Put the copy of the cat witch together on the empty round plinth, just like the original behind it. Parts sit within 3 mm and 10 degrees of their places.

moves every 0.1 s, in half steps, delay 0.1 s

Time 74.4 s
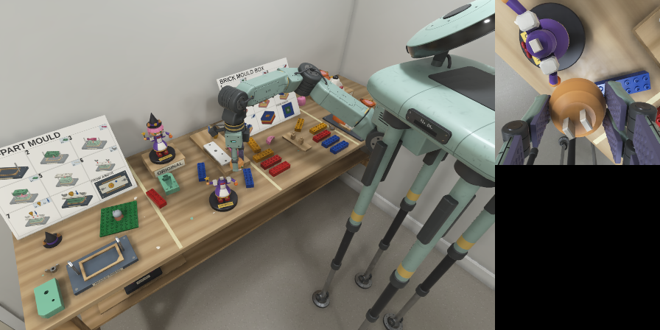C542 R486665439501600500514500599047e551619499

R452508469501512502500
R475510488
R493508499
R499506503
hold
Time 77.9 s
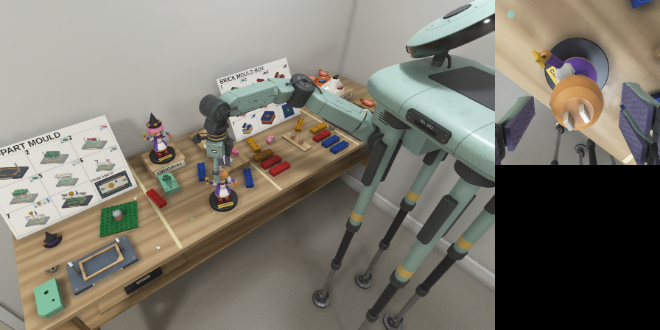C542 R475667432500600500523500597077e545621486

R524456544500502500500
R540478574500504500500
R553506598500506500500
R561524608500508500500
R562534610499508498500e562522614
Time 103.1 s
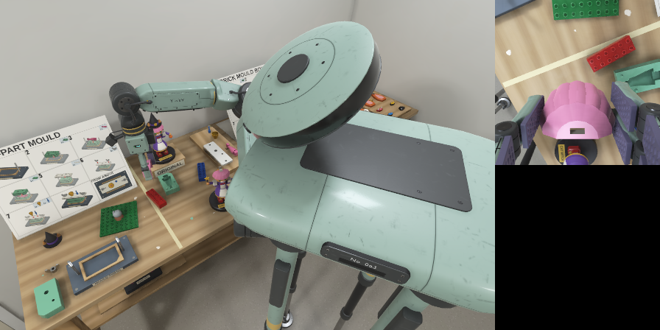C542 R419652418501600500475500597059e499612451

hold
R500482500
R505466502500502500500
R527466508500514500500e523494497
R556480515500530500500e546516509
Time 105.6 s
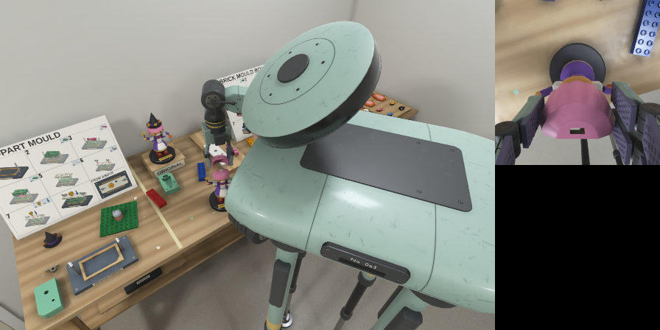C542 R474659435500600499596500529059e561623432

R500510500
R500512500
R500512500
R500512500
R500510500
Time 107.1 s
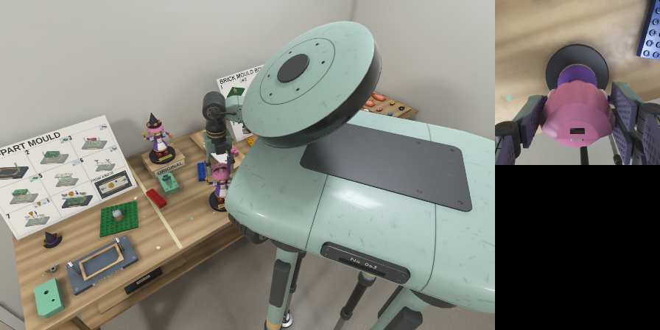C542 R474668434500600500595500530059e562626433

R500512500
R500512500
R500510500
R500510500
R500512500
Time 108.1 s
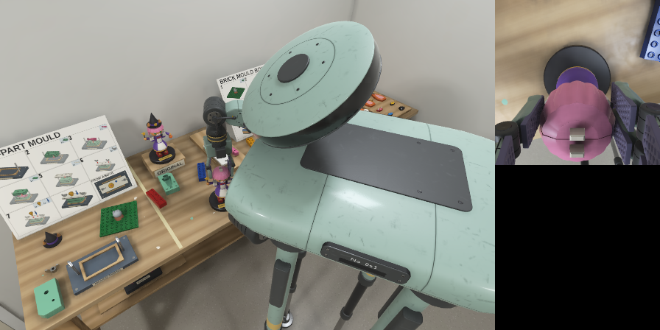C542 R474672434500600500596500530059e563628433

R500500500
R500494500
R500474500
R497452499
R491436496
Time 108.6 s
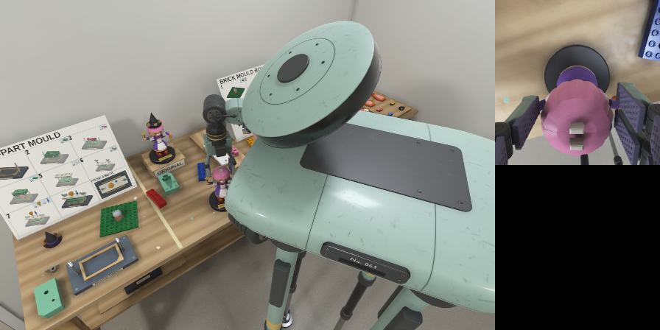C542 R474669434500600500596500530068e563627433

R477436492500502500500
R446454484499506498500e438474541
R413476474499510498500e403486569
R388502465500514500500e377498580
R378516459500518500500e364496572
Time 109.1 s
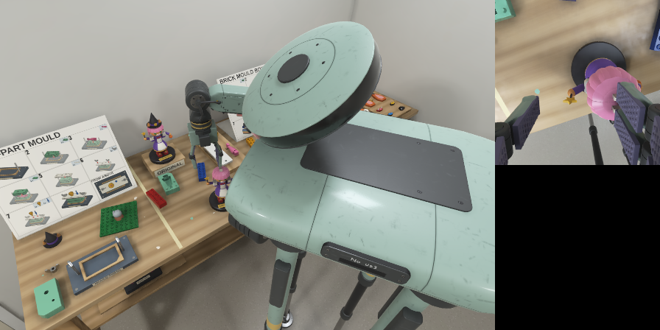C542 R461657430501600500597499525068e550620440

R377522458500520500500e359504563
R376522460499520503500e361496541
R373524459499522503500e366484522
R376524460501524502500e364498514
R375524458501524502500e361506507
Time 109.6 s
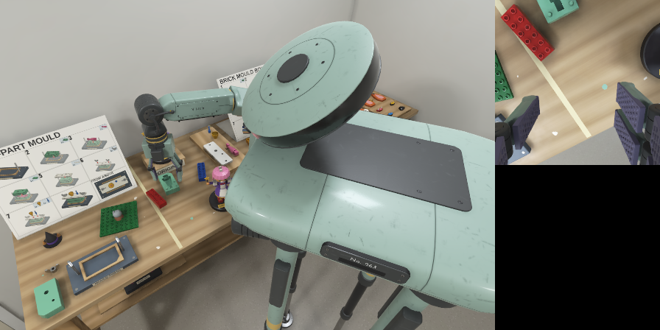C542 R429663419501600499600499506068e514618453

R373526459499526503500e359526504
R373524459502526504500e365520491
R373526459501526502500
R373524459501526502500
R373524459499526503500
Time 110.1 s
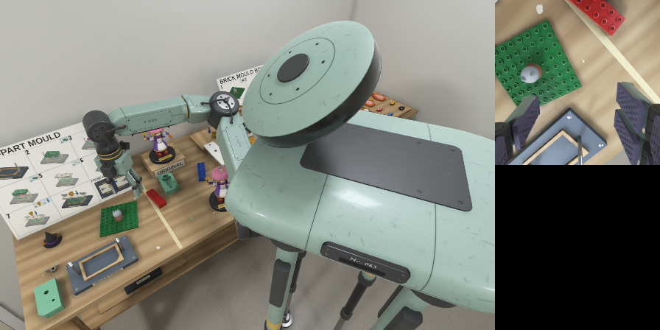C542 R396669408502600499599498484068e478620451

R372524460500526504500
R373524462502524504500
R377524462501522502500
R376524460501522502500
R375526463502522504500
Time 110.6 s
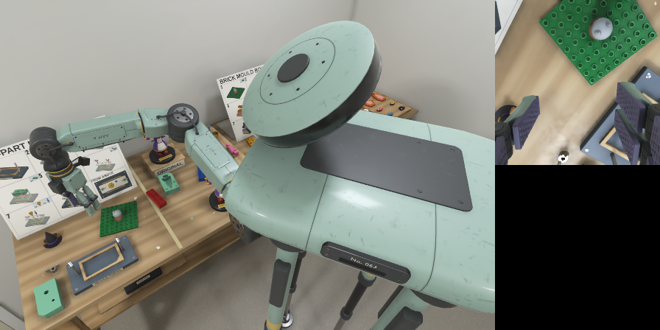C542 R367674399502600499594498465068e448622436

R375528463502520504500
R383534465501516502500
R400540470501512502500
R430546481502510504500
R464546492
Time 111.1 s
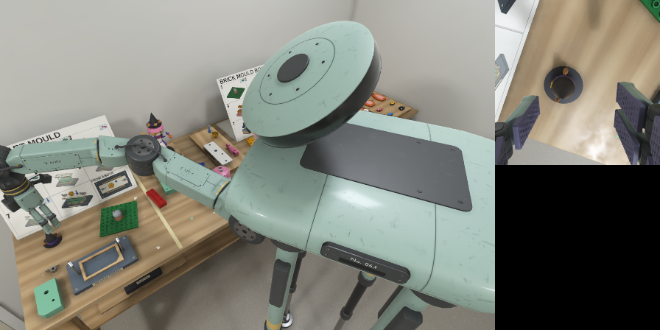C542 R335682388502600499586498450068e424631409

R486532503
R495514503
hold
hold
hold
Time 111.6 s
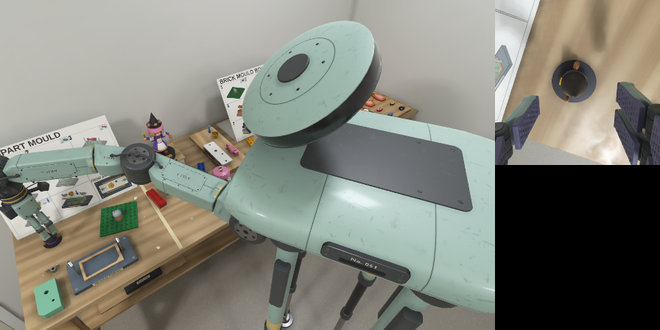C542 R333688387500600500586500448068e421635404

hold
R498518501498500501480
R496536505498502501500
R496554505500502500500
R498560501
R500554500
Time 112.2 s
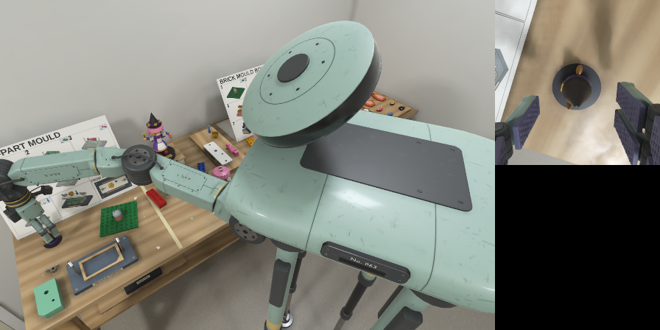C542 R332694388500600499585500448068e420639405

R501538502
R499520503
hold
R499500498
hold
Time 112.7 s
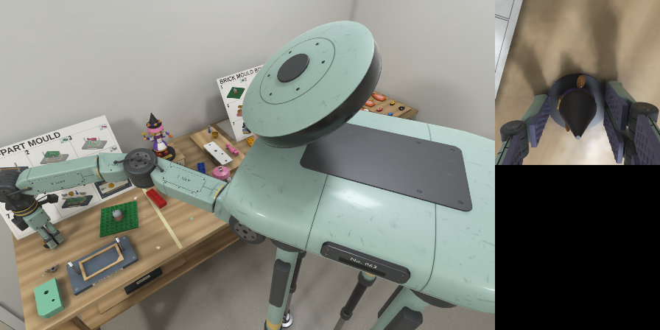C542 R332703388500600500585500448048e420642407

hold
hold
R500500500500500500478
hold
hold
hold
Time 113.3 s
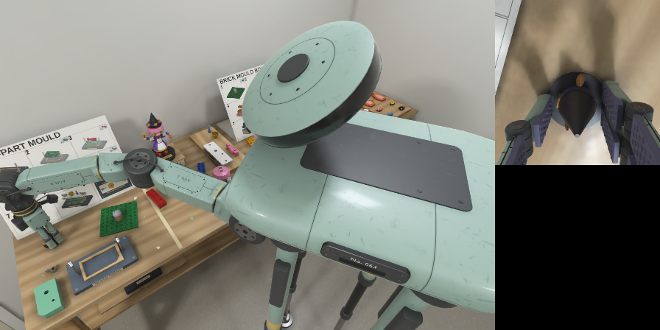C542 R332703388500600500585500448040e420642407

hold
hold
hold
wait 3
R501488502
R501464502
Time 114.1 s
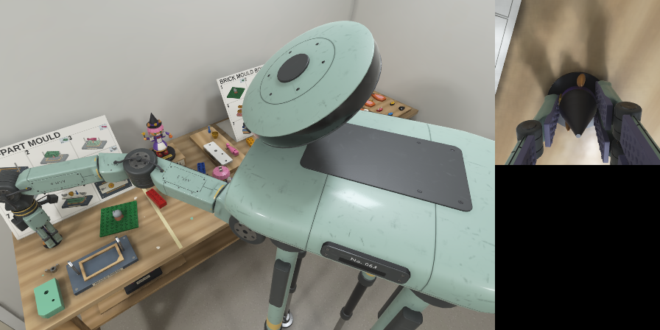C542 R332703388500600500585500448031e420642407

R503436501
R504414500
R519408506500492500500
R548412513500480500500
R580430525500466500500
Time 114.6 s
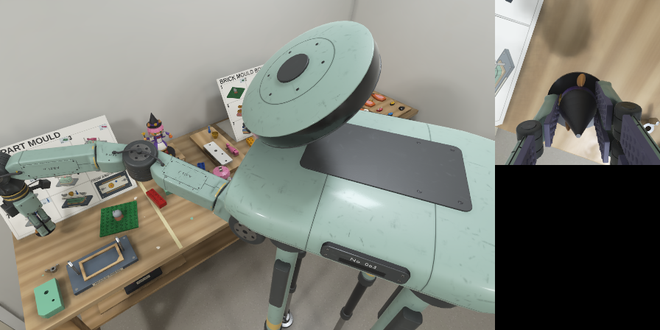C542 R335684389500600500587500451031e422634406

R602450533499454498500
R615466536499446498500
R619474535499442498500
R622476536501438497500
R622478536500432496500
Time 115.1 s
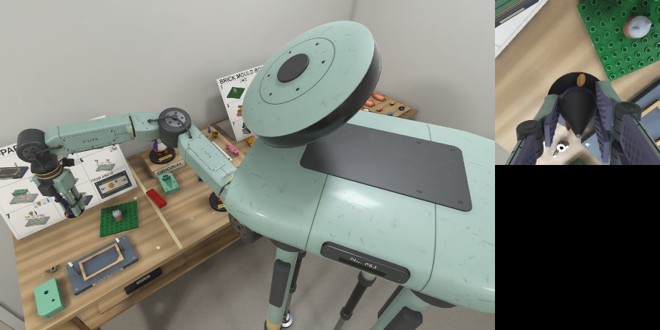C542 R362673397498600500600502493031e443623431

R619478535500430496500
R620476537498428496500
R623476538499424498500
R622476536499422498500
R622476536501422497500
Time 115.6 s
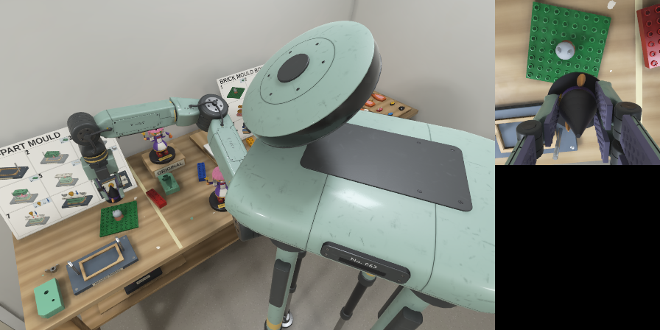C542 R393666407499600500584501554031e469621448

R622476536501422497500
R620476537501424497500e607522529
R623476538498424496500e621502514
R622476536498424496500e632490501
R619476535499428498500e635490488
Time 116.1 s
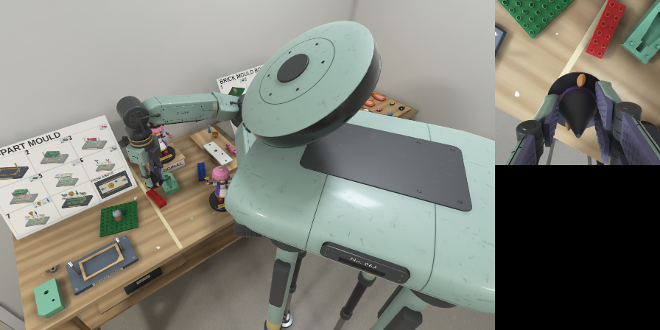C542 R425660417499600500531500595031e498625457

R619478535501432497500e633496480
R623476538501434497500e639496468
R623476538499436498500e647488448
R620478537499440498500e641494437
R611484533499450498500e624504435
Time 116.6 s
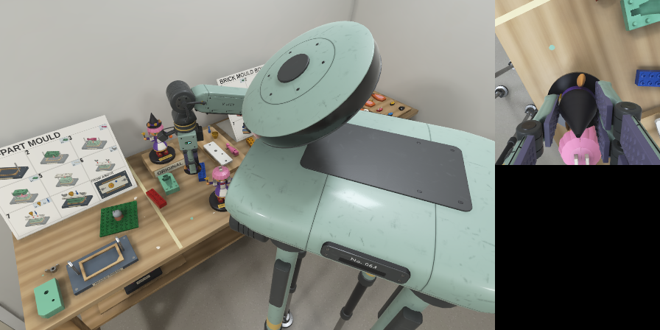C542 R455654426499600500473499596031e534624450

R600496530499458498500e606510436
R573510522499472498500e580506443
R543526513499484498500e552498454
R517528507e528492469
R504516503e512492484
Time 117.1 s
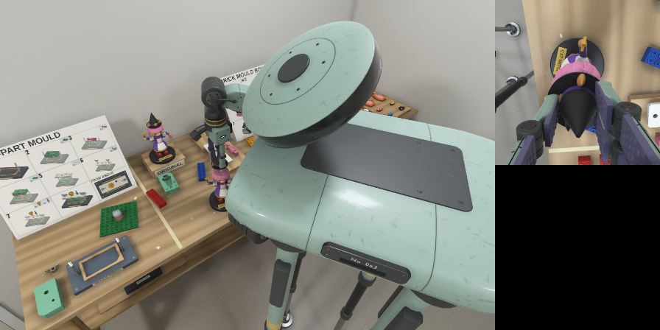C542 R475656432500600500448500585031e559625435

R500506500
R500502500
hold
hold
R500502500500498500500
R500506500
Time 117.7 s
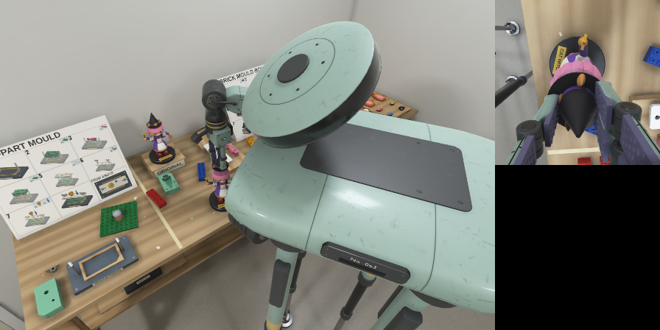C542 R475658432500600500448500585031e561624433

R500510500
R500510500
R500508500
R500508500
R500508500
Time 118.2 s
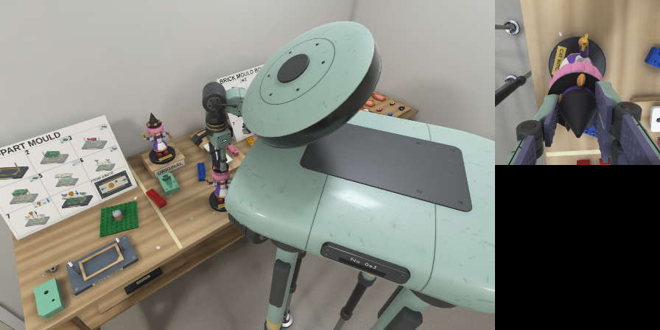C542 R475660432500600500447500585031e561625434

R500508500
R500508500
R500510500
R500508500
hold
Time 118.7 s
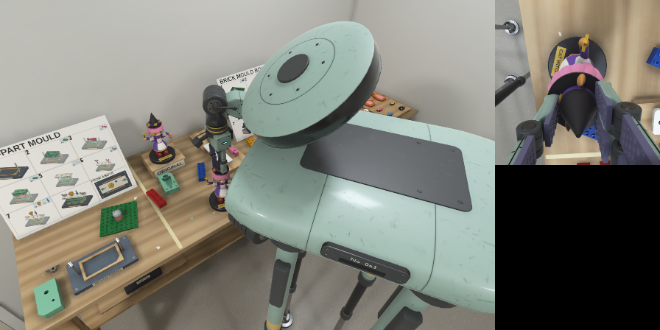C542 R475662432500600500447500585031e562626434

hold
Re497510506
Re491528521
Re485540531
R500502500500500500539e484538529
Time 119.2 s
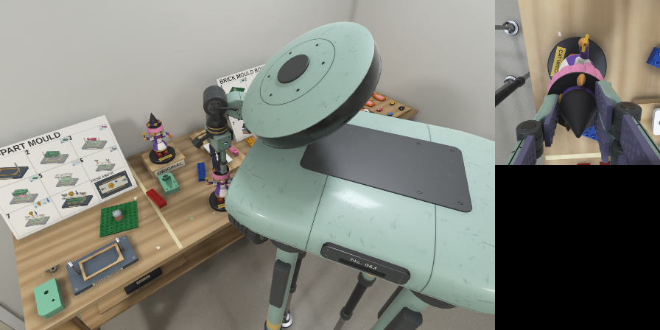C542 R475662432500600500447500585031e561629436

Re491516512
R500500500
Re502488492
R500496500
R499480498e503468485
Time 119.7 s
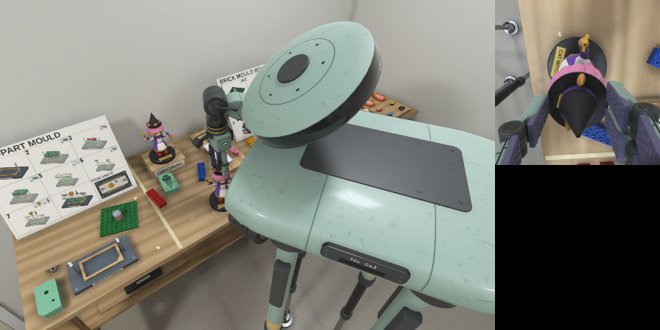C542 R475662432500600500447500585056e559633438

R494464494e501448477
R479454477e486436483
R461452457e461442503
R441452437e421466543
R426454422e382486573
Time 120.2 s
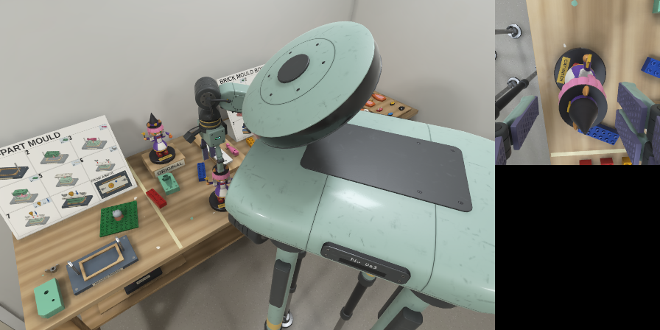C542 R469652426500600500447500585070e556621436

R420458416e359492576
R428464421e360490557
R445474436e388492536
R460484456e424488516
R480494479
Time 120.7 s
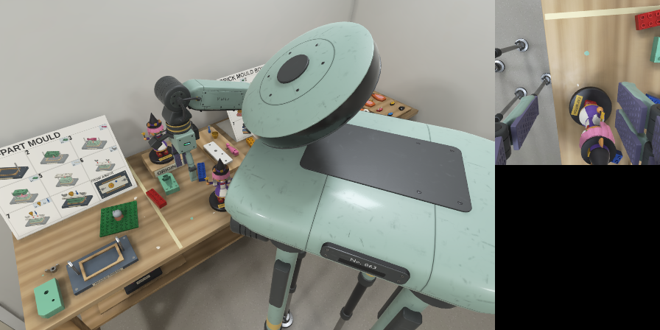C542 R453643408500600501447500585070e525617450

R493498492
hold
hold
hold
hold
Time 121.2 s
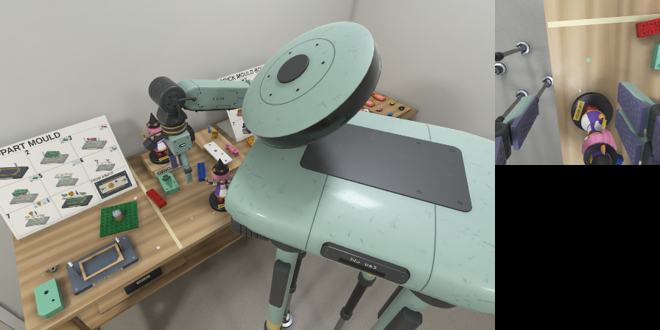C542 R450642405500600500447500585070e520615451

hold
hold
hold
hold
hold
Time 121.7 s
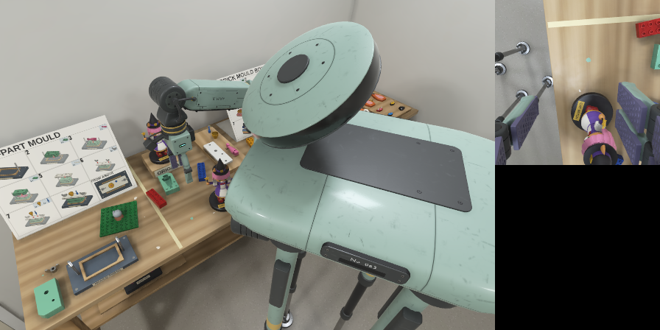C542 R450642405500600500447500585070e521615451

done
